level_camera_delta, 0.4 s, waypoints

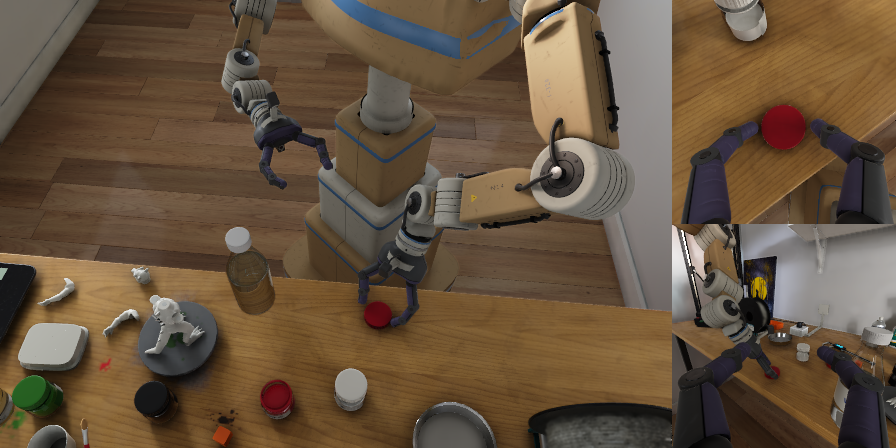R -60 663 578, 48 0 -88, -88 0 -48, 75, tips 0 -46 146, 0 46 146. L 82 855 399, -33 85 -42, -79 0 61, 59, tips 0 38 146, 0 -37 146. Camera 882, 0 82 57, 100 0 0

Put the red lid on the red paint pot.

R500500500500500500499t500500500i500500500 L500500500500500500487t500493500i500507500
